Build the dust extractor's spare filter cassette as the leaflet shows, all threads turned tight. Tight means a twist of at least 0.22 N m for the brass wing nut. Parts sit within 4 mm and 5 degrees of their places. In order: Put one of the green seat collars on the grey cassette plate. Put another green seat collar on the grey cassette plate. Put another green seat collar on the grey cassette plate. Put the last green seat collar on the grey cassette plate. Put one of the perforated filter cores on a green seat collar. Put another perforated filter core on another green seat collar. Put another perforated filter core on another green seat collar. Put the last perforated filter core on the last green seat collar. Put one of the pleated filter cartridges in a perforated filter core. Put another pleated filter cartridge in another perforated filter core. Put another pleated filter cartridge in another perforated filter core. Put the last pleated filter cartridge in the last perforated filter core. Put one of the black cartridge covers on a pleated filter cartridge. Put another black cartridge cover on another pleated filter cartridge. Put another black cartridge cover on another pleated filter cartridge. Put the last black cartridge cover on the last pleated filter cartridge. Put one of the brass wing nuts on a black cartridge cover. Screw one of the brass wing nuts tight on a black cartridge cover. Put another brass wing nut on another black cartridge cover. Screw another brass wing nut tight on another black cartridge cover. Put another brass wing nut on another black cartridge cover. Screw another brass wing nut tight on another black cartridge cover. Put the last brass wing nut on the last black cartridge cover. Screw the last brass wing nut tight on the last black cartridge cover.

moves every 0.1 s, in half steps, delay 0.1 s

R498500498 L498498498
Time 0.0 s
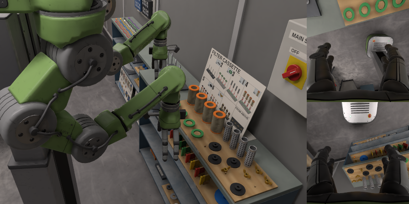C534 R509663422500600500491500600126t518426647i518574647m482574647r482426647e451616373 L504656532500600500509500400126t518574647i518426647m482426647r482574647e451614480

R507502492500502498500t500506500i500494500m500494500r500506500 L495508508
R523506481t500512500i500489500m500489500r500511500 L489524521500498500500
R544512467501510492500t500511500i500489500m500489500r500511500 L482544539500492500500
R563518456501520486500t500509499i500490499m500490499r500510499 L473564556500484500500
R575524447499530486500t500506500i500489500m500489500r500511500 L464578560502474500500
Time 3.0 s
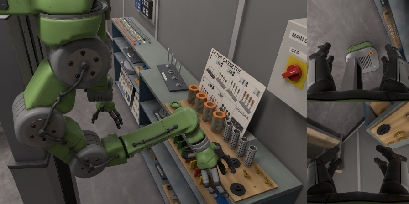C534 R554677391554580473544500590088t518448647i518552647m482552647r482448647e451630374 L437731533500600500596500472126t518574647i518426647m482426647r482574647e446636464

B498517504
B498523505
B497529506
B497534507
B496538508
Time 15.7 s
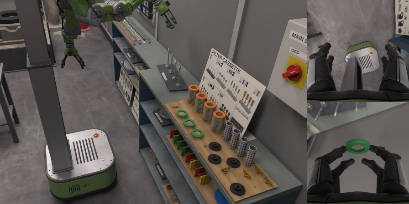C534 R528637663561579503495500600052t518466647i518534647m482517644r482483644e446602599 L354731695500600500600500498126t518574647i518426647m482426647r482574647e380636630

hold
hold
hold
R500498494
hold
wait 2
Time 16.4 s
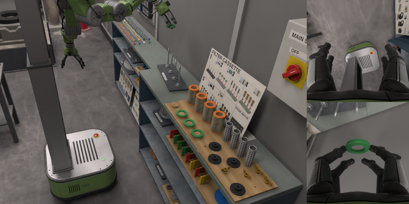C534 R528637662561579503495500600052t518466647i518534647m482517644r482483644e446602598 L354731695500600500600500498126t518574647i518426647m482426647r482574647e380636630

R498500498
R498506498e502502502 L500506498e500506500
R498518498e502514502 L500520498e500516502
R498534496e502526500 L498534498e498526504
R498538496e502530500 L498536500e498528504
R500528498e502528502 L498528500e500526502
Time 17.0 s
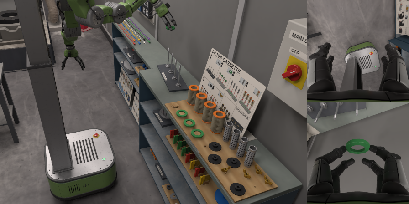C534 R528642662561579503495500600052t518466647i518534647m482517644r482483644e446607598 L354737695500600500600500498126t518574647i518426647m482426647r482574647e380641631

R498522498e502526502 L500522498e500526500
R498522496e502524502 L500522498e502526498
R498524496e502524502 L500524498e500526500
R500524496e502524502 L498526498e500526502
R500522498e502524502 L498524498e500526500
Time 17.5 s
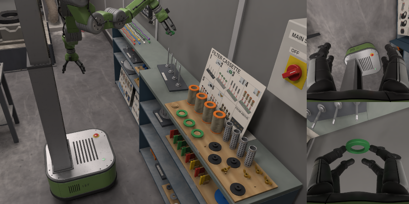C534 R528648662561579503495500600052t518466647i518534647m482517644r482483644e446612598 L354743695500600500600500498126t518574647i518426647m482426647r482574647e380646631

R498524498e502526502 L498524498e500526500
R498524498e502526502 L500524498e500526500
R498526496e502526502 L500526498e500526500
R500524496e502524502 L500526498e500526500
R500524496e502524502 L498524500e500526500
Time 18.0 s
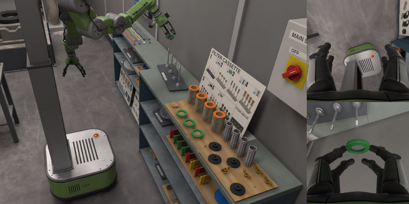C534 R528656662561579503495500600052t518466647i518534647m482517644r482483644e446620598 L354751695500600500600500498126t518574647i518426647m482426647r482574647e380654631

R498524498e502524502 L498524500e500526500
R498524498e502526502 L500522498e500526500
R498524498e502526502 L500524498e500526500
R500522496e502526502 L500524498e500526500
R500522496e502524502 L498524498e500526500
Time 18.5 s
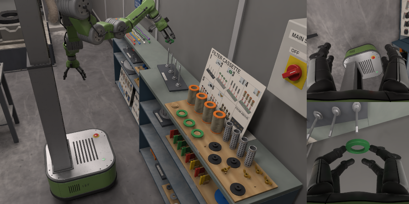C534 R528663662561579503495500600052t518466647i518534647m482517644r482483644e446627598 L354757695500600500600500498126t518574647i518426647m482426647r482574647e380661631

R498524496e502524502 L500524498e500526500
R498522498e502524502 L500522498e500524500
R498512498e502520504 L500514498e502522498
Re502510504 L498504498e502514496
hold
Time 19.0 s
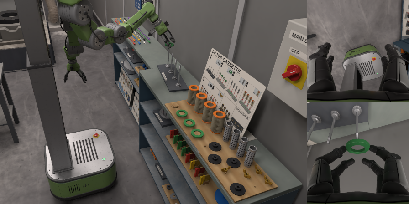C534 R528668662561579503495500600052t518466647i518534647m482517644r482483644e446633598 L354762695500600500600500498126t518574647i518426647m482426647r482574647e380667630

hold
L500500498
hold
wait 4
R498518496
R496542496500500502500
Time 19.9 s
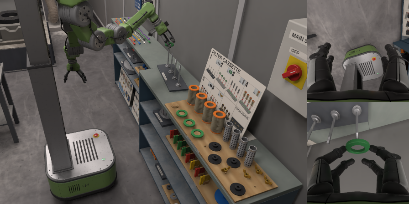C534 R528668662561579503495500600052t518466647i518534647m482517644r482483644e446633598 L354762695500600500600500498126t518574647i518426647m482426647r482574647e380667631

R498572496
R500592496
R498608496
R498608498
R498598498
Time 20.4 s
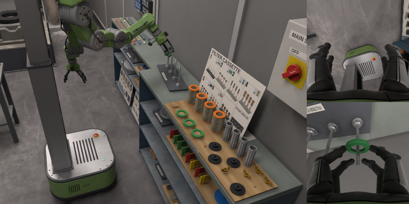C534 R528690662560580503495500600052t518466647i518534647m482517644r482483644e445640597 L354762695500600500600500498126t518574647i518426647m482426647r482574647e380667630

R498580498
R498554498
R498532498
R498512498
hold
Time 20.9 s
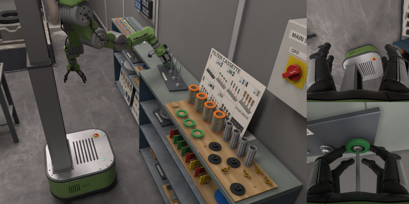C534 R528706662560580503495500600052t518466647i518534647m482517644r482483644e446643598 L354762695500600500600500498126t518574647i518426647m482426647r482574647e380667630

hold
hold
R500500496t500509498i500487498
Rt500503500i500496500
R500502498t500499500i500501500m500501500r500499500
Rt500499500i500501500m500502500r500498500
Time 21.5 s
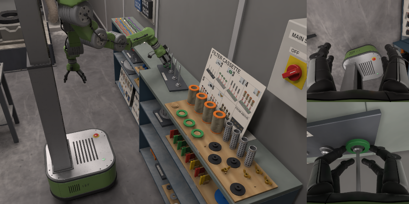C534 R528706662560580503494500600053t518465647i518535647m482517644r482483644e446643598 L354762695500600500600500498126t518574647i518426647m482426647r482574647e380667631

Rt500499500i500502500m500503500r500497500
R496500496t500498500i500503500m500503500r500497500
R480490495t500495500i500507500m500508501r500492501
R462478494t500488499i500513500m500521502r500479502
R437460492i500513500m500523503r500477503
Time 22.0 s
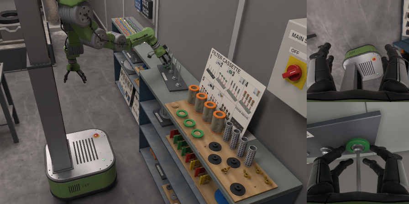C534 R525705662560580503494500600063t518460647i518540647m482523644r482477644e443645596 L354762695500600500600500498126t518574647i518426647m482426647r482574647e380667631

R419450485t500495500i500507500m500518502r500482502
R416438469498502500500t500501501i500500499m500510501r500490501
R429432452498504500500t500502500i500497500
R458434431500506500500e467506446 Le500502500
R484440413500506500500
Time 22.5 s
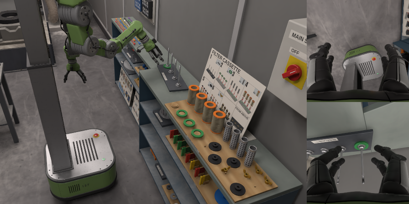C534 R507691654560580503495500600077t518454647i518547646m482545647r482455647e431651584 L354762695500600500600500498126t518574647i518426647m482426647r482574647e380667630

R512446403498506500500
R528456398498508500500
R540462397498508500500
R544468397498508500500
R548472397
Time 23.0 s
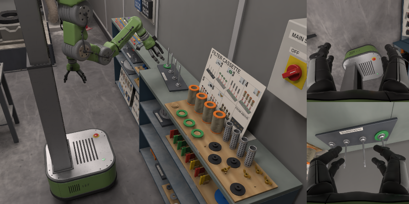C534 R512679629560580500500500600076t518454646i518546647m482545647r482455647e429652570 L354762695500600500600500498126t518574647i518426647m482426647r482574647e380667631

R548476397500506498500
R547480395500508498500
R545482395498508500500
R543484395498506500500
R541486395498506500500e502494472 Le500502500
